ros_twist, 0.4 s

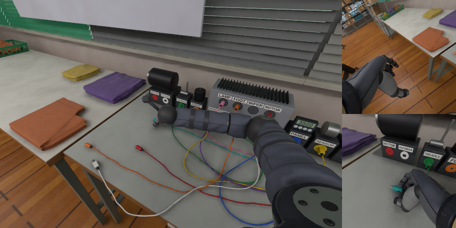R 658 -284 797, 43 28 -86, 55 -84 0, 2, tips 17 34 106, 18 57 108, 6 43 68, -10 40 60, -21 40 55. L 429 381 1091, 9 -24 -97, -94 -34 -1, 51, tips 15 -2 124, 15 -92 125, 6 -43 74, -10 -40 66, -21 -39 59. Base. Head -31 38. Camera 124 -44 1303, 68 -41 -61, -51 -86 0

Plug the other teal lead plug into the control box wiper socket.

right_twist: {linear: {x: -0.003, y: -0.002, z: 0.022}, angular: {x: 0.10, y: -0.02, z: -0.08}}
right_gripper: {position: 0.000}
right_thumb: {thumb_x: 0.000, thumb_y: 0.003, thumb_z: -0.001}
right_index: {index_x: 0.000, index_y: 0.000, index_z: 0.000}
right_middle: {middle_x: 0.000, middle_y: 0.001, middle_z: -0.007}
right_ring: {ring_x: 0.000, ring_y: 0.001, ring_z: -0.008}
right_little: {little_x: -0.002, little_y: 0.003, little_z: -0.006}
left_twist: {linear: {x: 0.000, y: 0.000, z: 0.000}, angular: {x: 0.00, y: 0.00, z: 0.00}}
left_gripper: {position: 0.051}
left_thumb: {thumb_x: 0.000, thumb_y: 0.000, thumb_z: 0.000}
left_index: {index_x: 0.000, index_y: 0.000, index_z: 0.000}
left_middle: {middle_x: 0.000, middle_y: 0.000, middle_z: 0.000}
left_ring: {ring_x: 0.000, ring_y: 0.000, ring_z: 0.000}
left_little: {little_x: 0.000, little_y: 0.000, little_z: 0.000}
cmd_vel: {linear: {x: 0.000, y: 0.000}, angular: {z: 0.000}}
head: {pan: 0.00, tilt: 0.00}
